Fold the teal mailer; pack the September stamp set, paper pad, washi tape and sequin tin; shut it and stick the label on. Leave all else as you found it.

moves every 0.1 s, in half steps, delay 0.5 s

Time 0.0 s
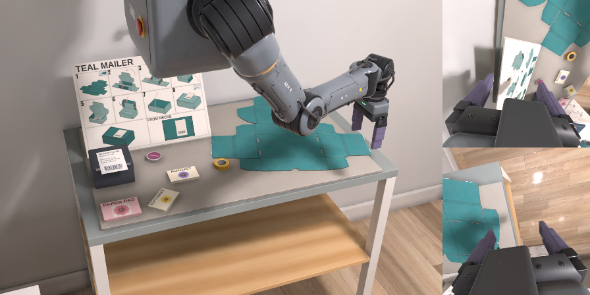C534 R599717582500600500532500405094e537657517 L460686668500600500532500405094e435545662

hold
R494500485499490496500 L526498496502504499500
R483498463499472488500 L568494488503510498500
R476498446497462485500 L594496476505516496500
R473498443497460485500 L598500471505522494500
R474498447499458486500 L595506464507528493500
R472498448499458486500 L585516451510536490500
R473498446497460485500 L580526440512542489500
R473498446497460485500 L572530433513544488500
R476498446498460484500 L570532430512546486500
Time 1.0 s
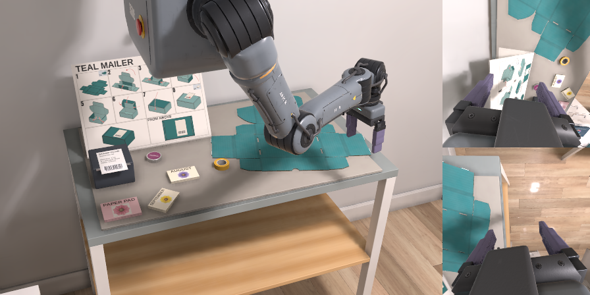C534 R595716574509600499551495414094e532664508 L475685665503600503523502403094e437548665

R474498447498460484500 L568534431513546488500
R474498447497458485500 L567534429513546488500
R474496447497458485500 L569534428512546486500
R472496448498460484500 L569534428515548487500
R474498450498460484500 L569532428515546487500
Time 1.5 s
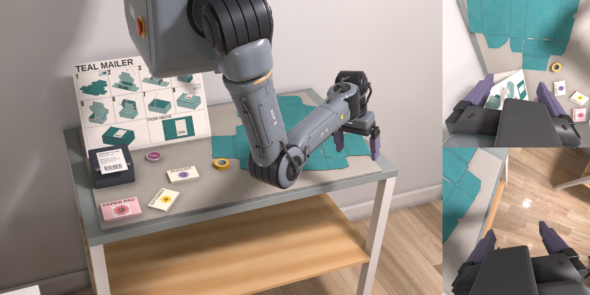C534 R588716559523597504579484441094e522672488 L497691649515598510487512402094e440569675

R475498449497460485500 L568532426513546488500
R474496450498460487500 L568532426513546488500
R471496450499460486500 L568532426512548486500
R470498448498460484500 L568532426512548486500
R472496448498460484500 L568532426512546486500
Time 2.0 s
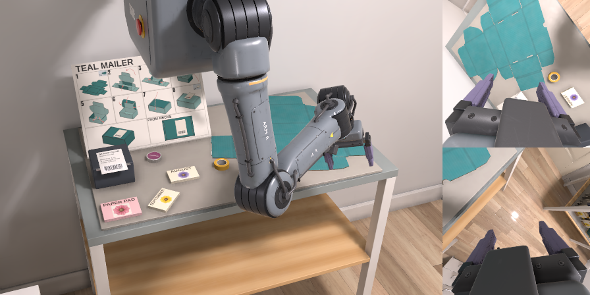C534 R580714545535593513592469476094e514673465 L516700630532594511448527419094e439613674

R474496450499458486500 L568530426512546486500
R477498465500470490500 L548522448509534489500
R489498485499488496500 L521508478505516494500
hold
R501500502
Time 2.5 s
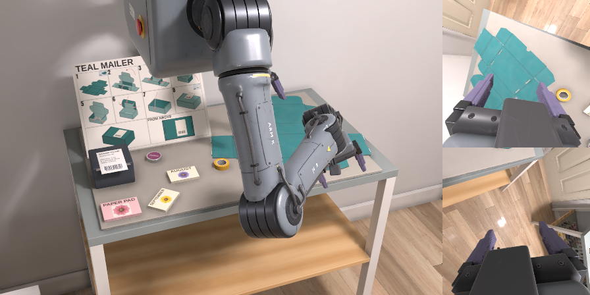C534 R572714531541588526589455513094e515663437 L535709609546589505423543453094e443639663

hold
hold
hold
B502498505
B504495512
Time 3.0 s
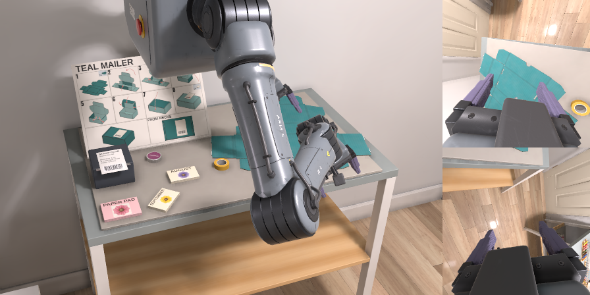C534 R569713525541585532582450528094e519652422 L543713600552585500418550473094e448646658

L503500500 B507493520
B510490528
B512487536
B515484543
B517482550
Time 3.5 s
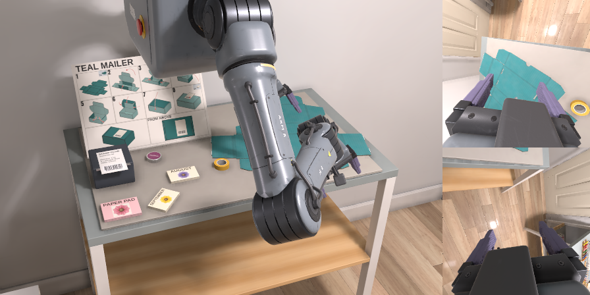C534 R569713525541585533582450529094e520652422 L542713601552585500418550472094e448646658

B520480556
B522478562
B524477567
R500500500 B525475571
B526474574
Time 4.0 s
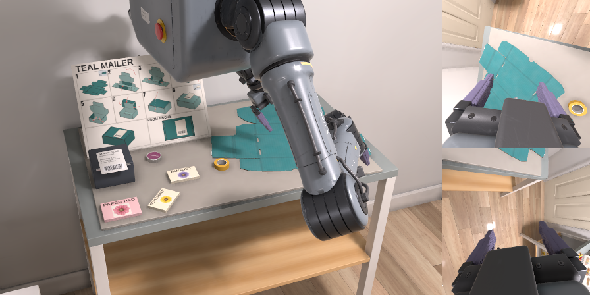C534 R578713534536585538577450539094e540652425 L542713605552585507423550461094e441646651

B528473577
B529472580
B529472581
B529472582
B529472582
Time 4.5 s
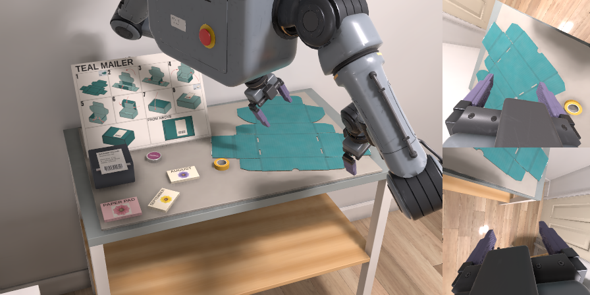C534 R591713554525585545565450557094e580652439 L538713614548585520435550443094e430646633

B529472580
B528473578
B527474576
B526474573
B524476568
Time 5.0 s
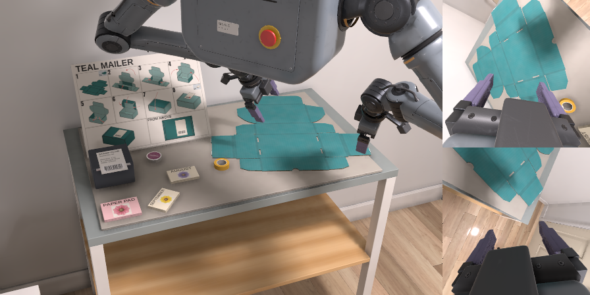C534 R600713582510585551544450575094e624652469 L531713623540585534456550426094e422646608

B522478563
B520479558
B518481552
B516484545
B514486538
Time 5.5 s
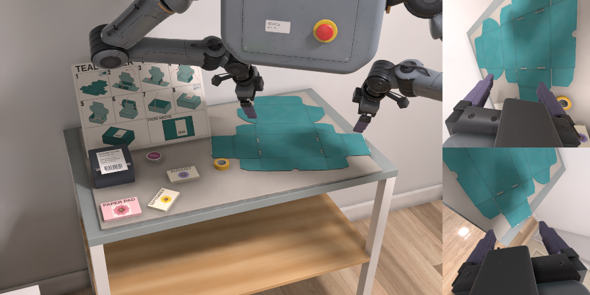C534 R600713610495585552521450584094e657652509 L522713629528585544479550416094e422646583

B511489531
B508492523
B505494515
B502497507
hold
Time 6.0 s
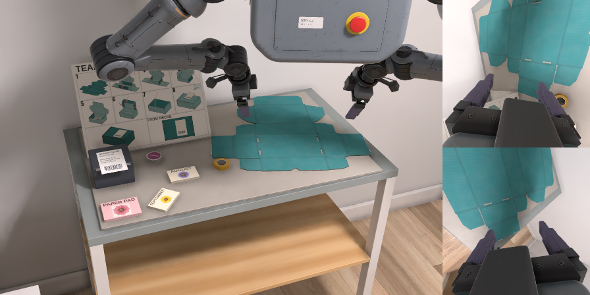C534 R595713629485585550503450587094e672652543 L515713632519585549496550413094e427646565

hold
hold
hold
R500502500 L500502500
R500512500e500512500 L500512500e500512500
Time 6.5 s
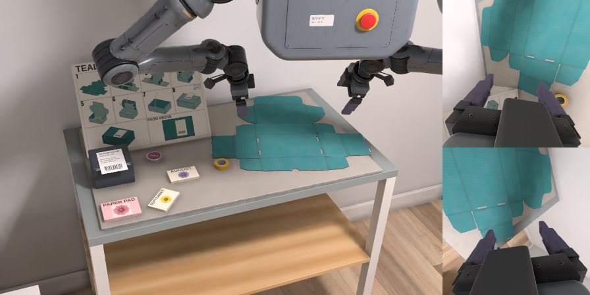C534 R593713635482585549498450587094e675652557 L513713632516585550502550413094e429646559

R500524500e500526500 L500524500e500526500
R500530500e500532500 L500530500e500532500
R500522500e500524500 L500522500e500522500
hold
hold
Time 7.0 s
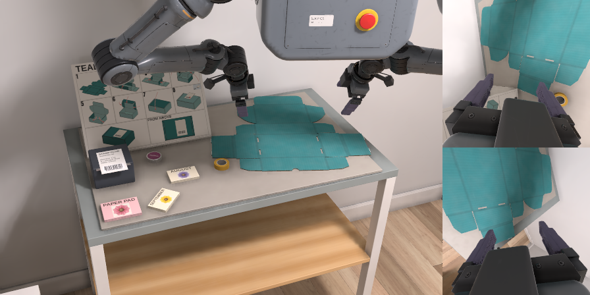C534 R593713634481585549498450587094e675652557 L513713632516585550502550413094e429646559

hold
hold
hold
Le497496507
Le490486524
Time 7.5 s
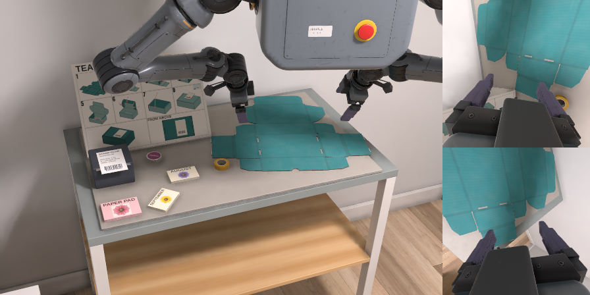C534 R593719634481585549498450587094e675657557 L513719632516585550502550413094e429652559

Le485476538
Le487472539
Le488474538
Le489474540
Le491474539
Le494474536
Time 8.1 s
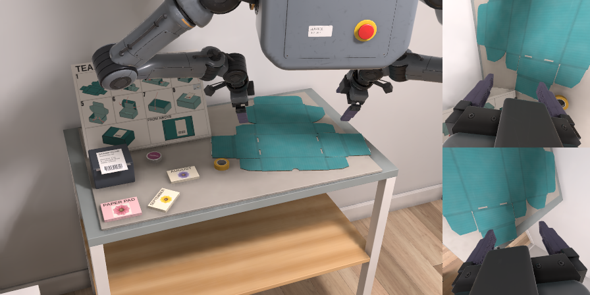C534 R593719634482585549498450587094e675657557 L513719632516585550502550413094e428650562

Le496476535
Le497476537
Le498478531
hold
hold
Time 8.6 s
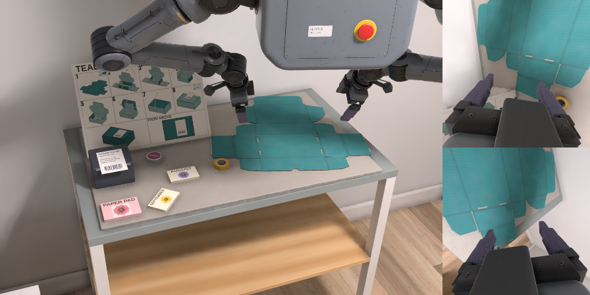C534 R593719635482585549498450587094e675657557 L513719632516585550502550414094e425643573

hold
hold
hold
Re509490516
Re520478538
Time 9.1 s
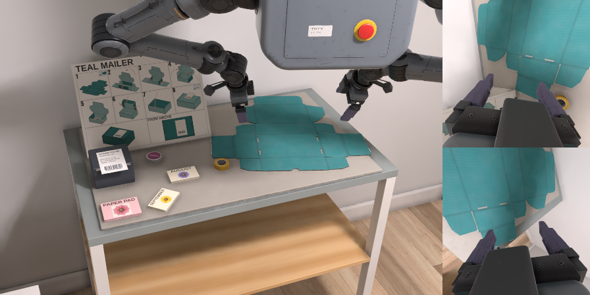C534 R593719635482585549498450587094e675657557 L513719632516585550502550413094e424638580

Re524470550
R500500500e521470549
Re517470547
Re514470547
Re513470545
R500500500e509472543
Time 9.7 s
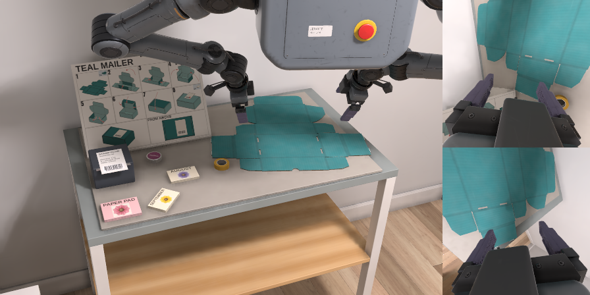C534 R593719635482585549498450587094e677655560 L513719632516585550502550413094e424638580

Re508472541
Re505472541
Re504472539
Re501472539
Re500474537
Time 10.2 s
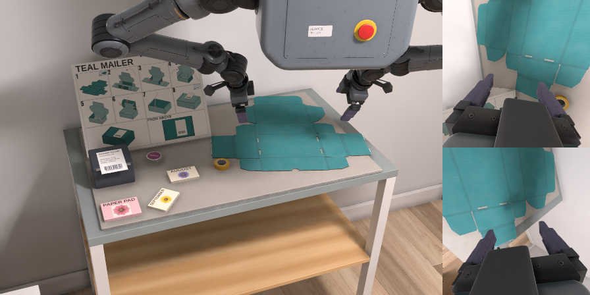C534 R593719634482585549498450587094e682647573 L513719632516585550502550413094e424638580

Re500480527
hold
hold
R476518505490500503487 L495518516489500505466
R454534508476498505500 L489532535481500511500e535516556
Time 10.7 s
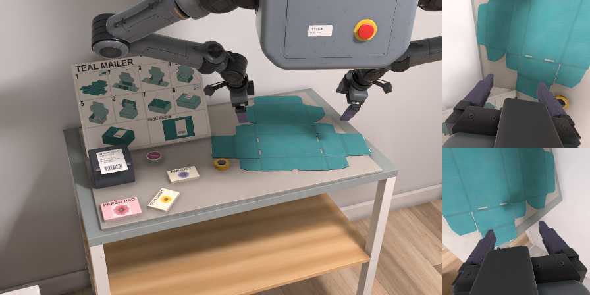C534 R593719634481585549498450587094e683639584 L513719632516585550502550413094e424638580

R443540517472498506473 L483536552476500515460e548518569
R441544513467498506500 L482542550472500516460e558520569
R435548510465498506467 L482546547467498516460
R433548514465498506500 L480544551469498518466
R435550513467498506482 L482542553470500517470
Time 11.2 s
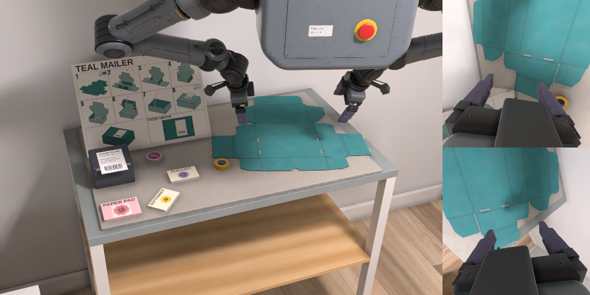C534 R589722635480588544498455589094e682638589 L512721634514588545500545411094e426639582

R437556509467498506500 L483544552470500517500
R450568506474500504500 L486554545473500517500
R473582507487500502500 L487568537478500514500
R492576499496500501500 L492574520486500508500
R499546498 L495562506
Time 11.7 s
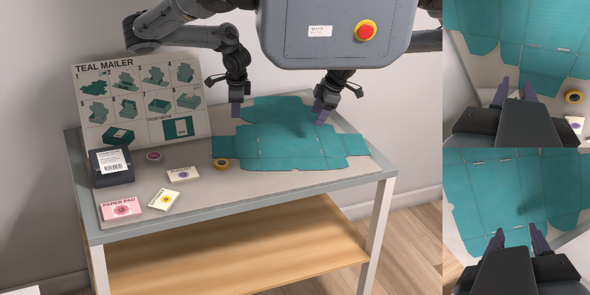C534 R572734639474595515498484599048e662649603 L507733649499598520496520402024e442644600

R500522500500500500500 L497540502
R501516502 L498518501
R500514500
hold
R502514499
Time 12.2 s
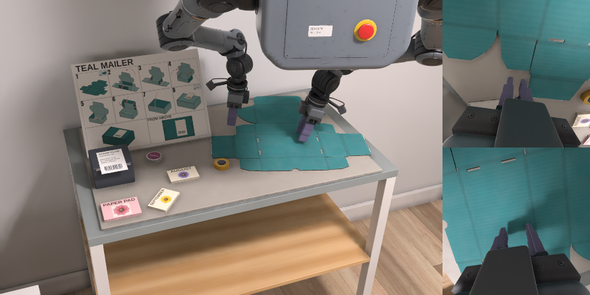C534 R563753640471596499498500600041e644657608 L505750658489599500495499400016e463647613

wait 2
R502516499 L498506501
R500518500 L497512502498498501500
L500510500
L506504501
L508502501
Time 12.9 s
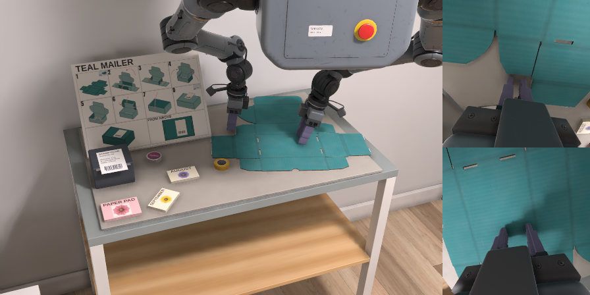C534 R563754640471596499498500600040e643658607 L504754658488599501495500400016e465649612

L513500501503500500500
L513496501516502498500
L509490499529500496500
L509484496527490493500
L511482495521482488500
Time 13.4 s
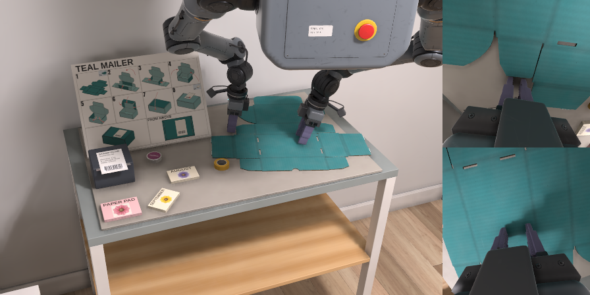C534 R563754640471596499498500600040e643658607 L505756659488599500496499400015e468650613

L514482495512488479500
L515482497505496469500
L518480497503502463500
L520480498502506462500
L523484498503508463500
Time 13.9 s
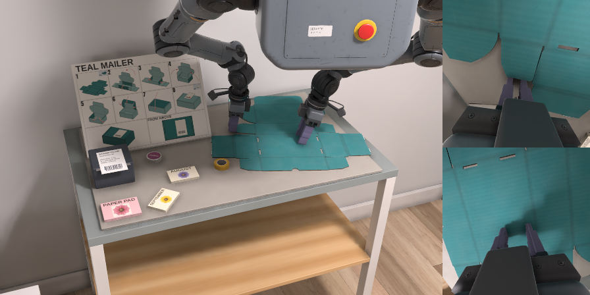C534 R563754640471596499498500600040e643658607 L506754659488598516499516401016e459650608

L526486498503508466500
L529488499502506472500
L527488500500506480500
R502520499 L534488500494506499500e516496523
L543486501489504515500
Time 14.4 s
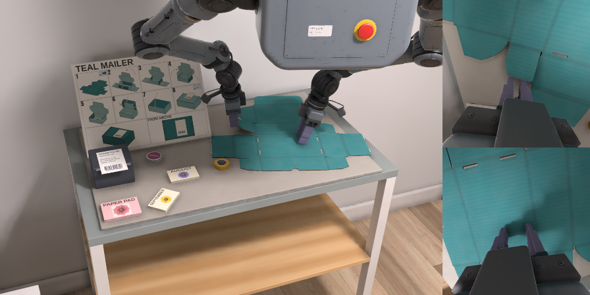C534 R563754640471596499498500600040e643658607 L507749659510597522508521403015e446648600

L547488503484504522500
L543496501479504525500
L540502501477502526500
L537508500480500527500
L536518499487498529500
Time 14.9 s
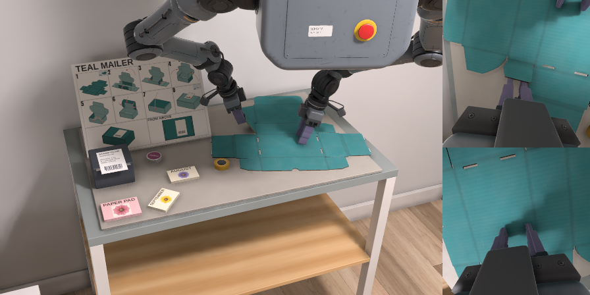C534 R563754640471596499498500600040e643658607 L515745658532593520506519402016e443647599

L537526500494498526500
L530536500498500518500
L520542500
L509530499
L501506492500500500484
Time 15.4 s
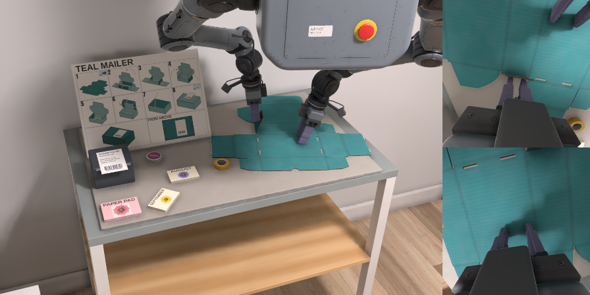C534 R563754640471596499498500600040e643658607 L527745659511599502502502400016e466648614

L499478464
L498460430
L501464410497498500500
L508478403494498499500
L516488399493498500500e479516478
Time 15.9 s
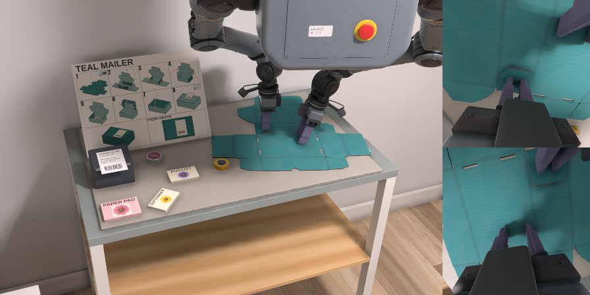C534 R563754640471596499498500600040e643658607 L534753659498600499502500400015e485650617

L518494398493496500500e488508487
L519496400492496499500e493496500
L518498398492496499500e496492505
L518498398492496499500e500494507
L519500400492496499500e505506496
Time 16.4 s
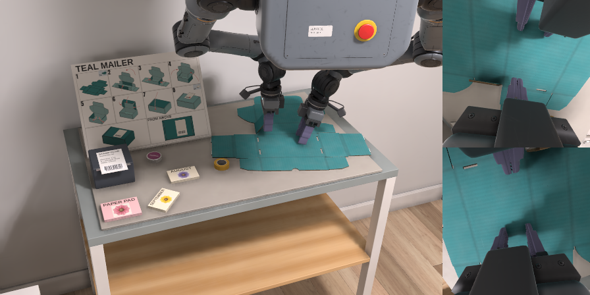C534 R563754640471596499498500600040e643658607 L535746641499600498503498400000e473653612

L515512405492496499500e507522483
L513526412e507530473
L507536438497498500500e507526475
L504538468
L499526488
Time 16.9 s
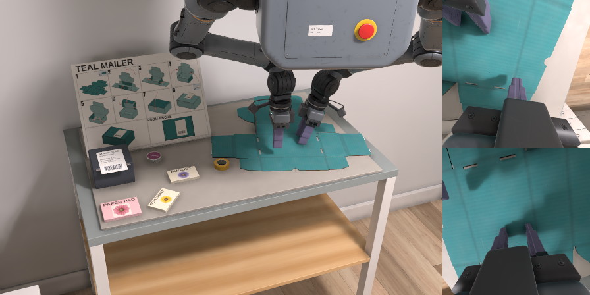C534 R563754640471596499498500600040e643658607 L541745613500600492507492401000e471653612

hold
L497500500
hold
hold
hold
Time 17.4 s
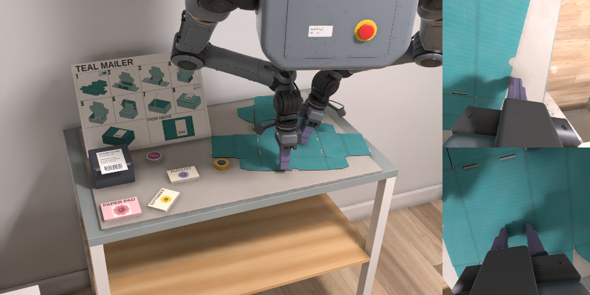C534 R563754640471596499498500600040e643658607 L544751594501599488509488401000e473659606

hold
L497500500
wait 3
L498510501500502500500
L498518504500504500500
L499514506
L499506508
L497502510
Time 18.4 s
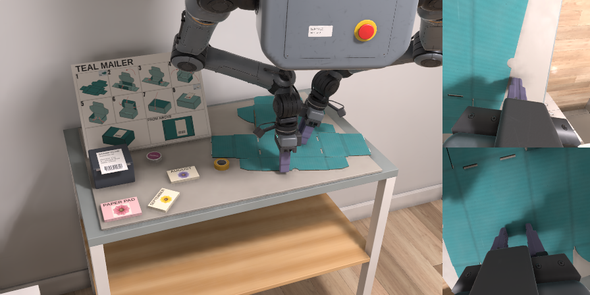C534 R563754640471596499498500600040e643658607 L544753593501599488509488401000e473659605

L498502514500500497500
L497496512501498484500
L498488511504498472500
L497482512509506471500
R500520497500498500500 L497478512512514479500
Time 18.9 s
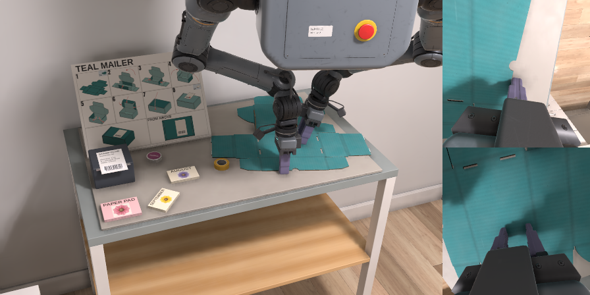C534 R563754640471596499498500600040e643658607 L544756594501599488507488401000e474660605

L498476514522516489500
L499474516534512495500
L501474519538504497500
L502474520539500499500e482488498
L502476523539500499500e490484510
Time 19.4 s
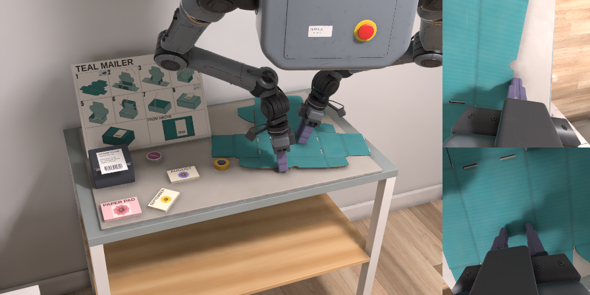C534 R563754641471596500499500600040e643658607 L543753595518598490501489401000e462657603

L501478529536500499500e498480521
L498480531529498499500
L494482536520496500500
L491484546502494503500
L486488555487492507500
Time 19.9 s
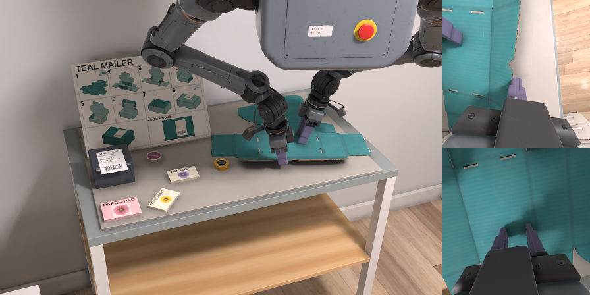C534 R563754641471596500499500600040e643658608 L543748598521596518494519402000e454654601

L481494556482490513500
L480498551480490517500
L484502549479490518500
L486510549475492520500
L490518547473496517500
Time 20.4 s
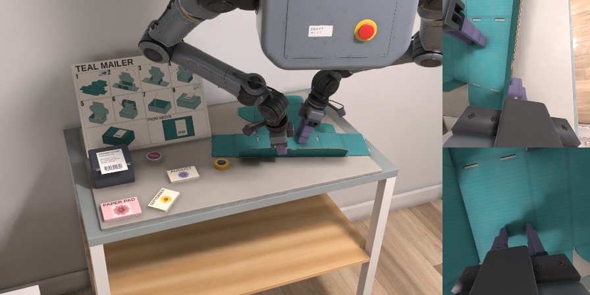C534 R563754641471596500499500600040e643658607 L542742605520593531496532405000e453651603

L494526546473498510500
L496522528482500503513
L495498489507500500500
L487482458523500498526
L467492445519500499500
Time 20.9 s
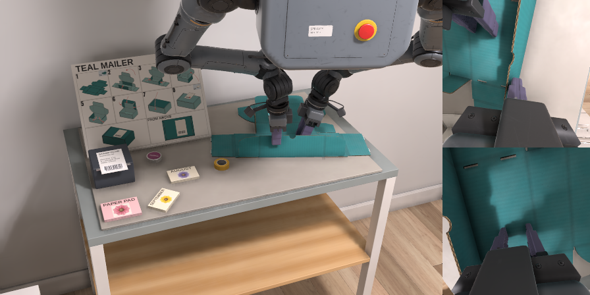C534 R563754641471596500499500600040e643658607 L539743618503599511500511401000e462659600

L452506448510500500540e444492471
L444512454504500502530
L441516456504500502533
L436516460508500504500
L434514467511500502500
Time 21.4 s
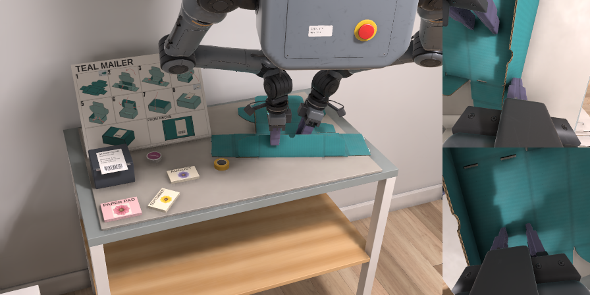C534 R563754641471596500499500600040e643658607 L538744617502599511500511401006e464659601

L434514471517500500500
L442508485516498501500
L469496515507498500500
L497488544e499490513
L517486547
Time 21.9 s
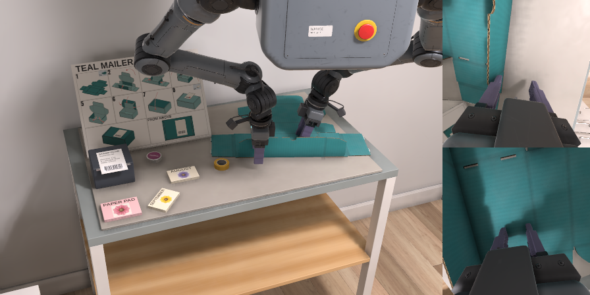C534 R563754641471596500499500600040e643658607 L522747605500598518500518402060e449656593

L532488544
L544490530
L551494520
L555498507
L554500500497502500500
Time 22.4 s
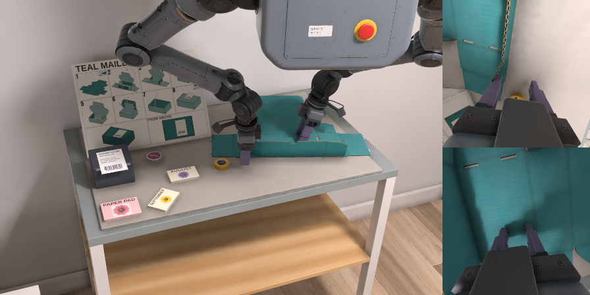C534 R563754641471596500499500600040e643658607 L514747608500597525501525403060e438648591

L555502495487502499500
L547502493480500500460
L525500497483500500460
L504500505486500501460
L496500508486500501500
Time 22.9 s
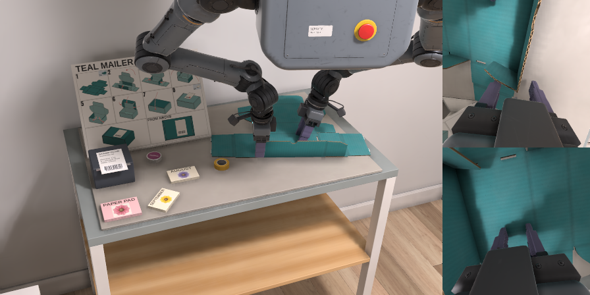C534 R563754641471596500499500600040e643658607 L527746614500597525501525403060e449655594

L499500506488500501500
L498500501496500501490
L497500500498500501490
L497502500500500500490
L497502500500500500490
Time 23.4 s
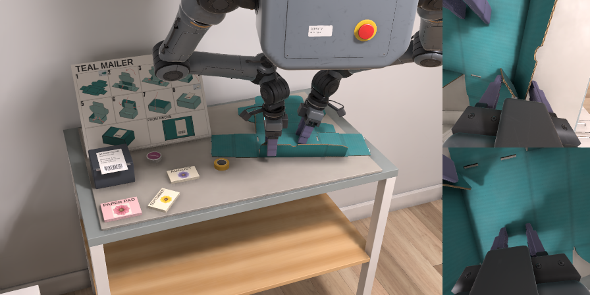C534 R563754641471596500499500600040e643658607 L535746615500599511501511401052e461661596

L498500497500500500490
L499500498500500500486
hold
hold
hold
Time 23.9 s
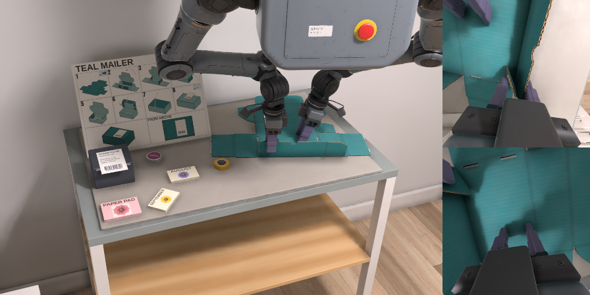C534 R563754641471596500499500600040e643658607 L535746615500600507500507400034e462661597

hold
L498500501500500500540
L497500502500500500540
L497500502500502500540
L497494502500502500540
L498458501500500500540e499480526
L497424502502494499527e496458552
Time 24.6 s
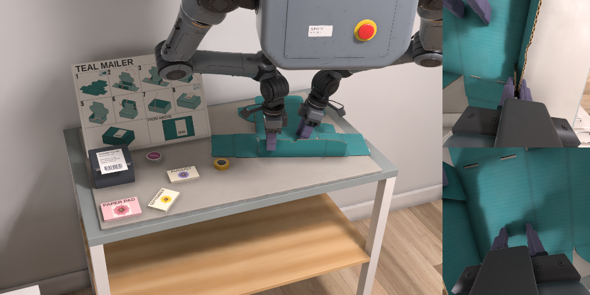C534 R563754641471596500499500600040e643658607 L535746615500600507501507400013e462661597

L494434512507470493500e478448548
L489462515511446485500e457462516
L489484518515436479500e449486480
L490496520516434478500e450508452
L488500521516432478500e455512444
